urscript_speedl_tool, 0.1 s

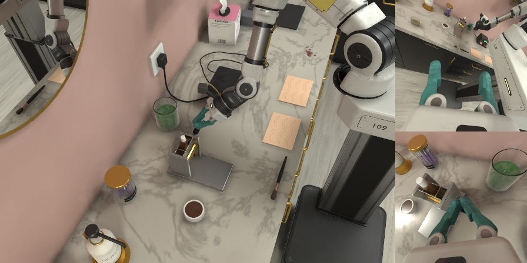R -47 818 672, -77 62 -16, -20 -1 98, 0. L 509 623 229, -75 41 52, 44 -28 85, 72. Camera 938, -5 79 62, 100 6 0

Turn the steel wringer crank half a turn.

speedl(in_tool([-0.007, -0.012, 0.000, 0.00, 0.00, 0.00]), a=5) # right
rq_move(255) # right
speedl(in_tool([-0.002, 0.002, -0.003, 0.00, 0.00, 0.00]), a=5) # left
rq_move(0) # left
